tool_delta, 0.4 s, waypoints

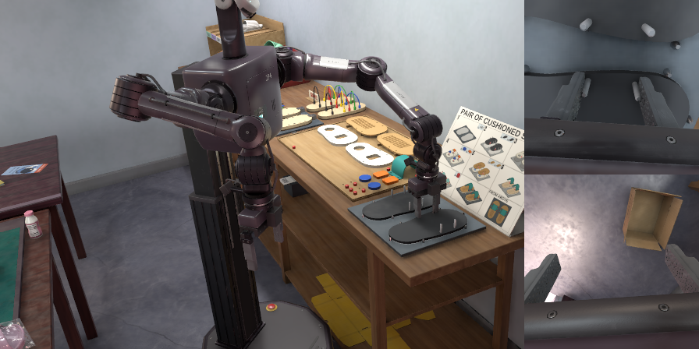R -78 688 1070, 0 100 0, 50 0 86, 110. L 414 915 1554, -1 100 0, 94 1 34, 55. Base. Camera 953, -5 42 91, 99 13 0

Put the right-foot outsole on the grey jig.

R500500500 L500500499499499499517 B500500500
